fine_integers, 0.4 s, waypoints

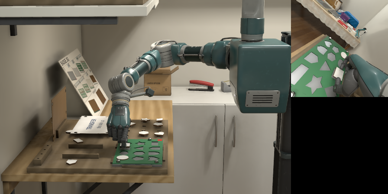R 472 13 35, 0 0 -100, 0 100 0, 16, tips 17 25 107, 17 68 108, 7 45 63, -10 43 56, -22 42 51. Base. Camera 332 1579 571, 4 -97 -23, -100 -4 -1
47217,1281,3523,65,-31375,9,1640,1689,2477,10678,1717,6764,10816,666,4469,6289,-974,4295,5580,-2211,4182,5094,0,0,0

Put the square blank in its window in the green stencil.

47151,1165,3302,91,-31371,36,143,1699,3071,10435,1826,6054,10551,665,4492,6339,-983,4317,5573,-2166,4142,5131,4,-8,-9
